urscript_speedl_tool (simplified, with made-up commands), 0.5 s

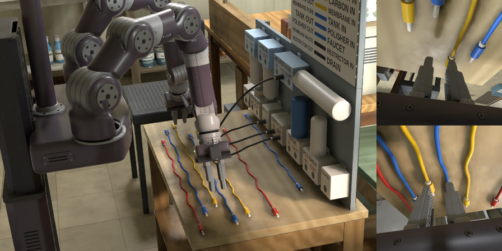R 30 859 1512, 11 91 -39, 97 -2 22, 22. L -84 860 2005, -4 91 41, -98 5 -22, 22. Base. Camera 903, -3 40 91, 100 6 0

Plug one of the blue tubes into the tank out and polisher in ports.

right: speedl(in_tool([-0.016, 0.237, -0.023, -0.22, 0.00, 0.10]), a=5)
right: rq_move(195)
left: speedl(in_tool([-0.018, -0.246, -0.011, 0.51, 0.00, -0.17]), a=5)
left: rq_move(195)
set_base([0.000, 0.000, 0.000])
